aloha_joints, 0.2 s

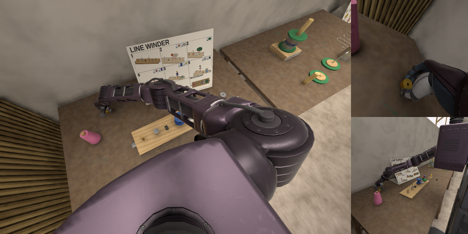R joints 57 -3 -83 49 48 -39 18, 563 142 22, 0 0 -100, 74 67 0, 22, tips 13 22 105, 20 56 105, 6 57 105, -8 33 50, -18 33 45. Torso joints 751. Base. Head -30 66. Camera 103 -30 629, 35 -20 -91, -50 -87 0
[1.003, -0.051, -1.443, 0.851, 0.842, -0.686, 0.309, 0.27, 0.013, 0.022, 0.105, 0.020, 0.056, 0.105, 0.006, 0.057, 0.105, -0.008, 0.033, 0.050, -0.018, 0.033, 0.045, 0.751, 0.000, 0.000, 0.000, -0.524, 1.149]

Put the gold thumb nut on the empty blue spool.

[1.041, 0.019, -1.425, 0.997, 0.833, -0.774, 0.359, 0.08, 0.014, 0.032, 0.102, 0.019, 0.052, 0.104, 0.005, 0.052, 0.103, -0.008, 0.034, 0.048, -0.017, 0.034, 0.044, 0.751, 0.000, 0.000, 0.000, -0.523, 1.149]
